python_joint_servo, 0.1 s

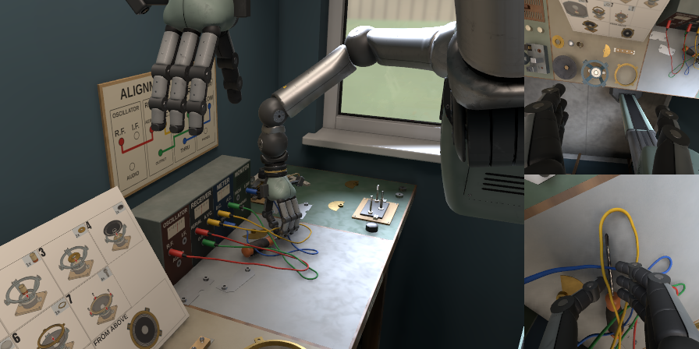R joints 90 44 -124 88 -57 14 -23, 496 -282 29, -17 16 -97, -90 37 21, 13, tips 0 -16 145, 23 14 147, 0 15 147, -23 15 147. L joints -10 142 40 118 -78 54 -122, 402 272 494, 0 0 -100, 0 -100 0, 126, tips 0 76 145, 23 -74 147, 0 -74 147, -23 -74 147. Torso joints 842. Base. Camera 139 767 622, 34 -87 -37, -93 -36 0
right.servo_j([1.577, 0.761, -2.163, 1.537, -0.988, 0.251, -0.393])
right.gripper.move(0.013)
right.move_thumb(0.000, -0.016, 0.145)
right.move_index(0.023, 0.014, 0.147)
right.move_middle(0.000, 0.015, 0.147)
right.move_ring(-0.023, 0.015, 0.147)
left.servo_j([-0.170, 2.473, 0.703, 2.053, -1.358, 0.940, -2.131])
left.gripper.move(0.126)
left.move_thumb(0.000, 0.076, 0.145)
left.move_index(0.023, -0.074, 0.147)
left.move_middle(0.000, -0.074, 0.147)
left.move_ring(-0.023, -0.074, 0.147)
torso.move(0.842)
base.move(0.000, 0.000, 0.000)

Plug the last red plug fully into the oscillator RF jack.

right.servo_j([1.559, 0.757, -2.163, 1.526, -0.976, 0.245, -0.397])
right.move_index(0.023, 0.015, 0.147)
right.move_middle(0.000, 0.014, 0.147)
